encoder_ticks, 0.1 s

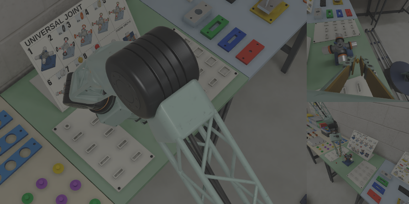R joints 6 51 100 -46 51 -37, 755 -273 109, -22 -54 -81, -92 39 -1, 16. Torso joints 166. Base. Camera 293 255 1359, 33 -40 -86, -74 -68 3
2121,2626,3180,1521,2631,1629,16,166,0,0,2048

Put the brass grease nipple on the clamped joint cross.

2170,2578,3199,1600,2550,1494,12,166,0,0,2048
